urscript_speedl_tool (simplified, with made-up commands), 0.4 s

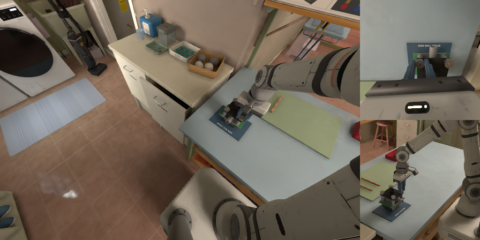R 283 496 324, 0 100 0, -78 0 62, 24. Base. Camera 626, 0 85 53, 100 0 0

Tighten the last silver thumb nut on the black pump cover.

speedl(in_tool([0.000, 0.000, 0.000, -0.01, 0.01, 2.21]), a=5)
rq_move(209)
set_base([0.000, 0.000, 0.000])
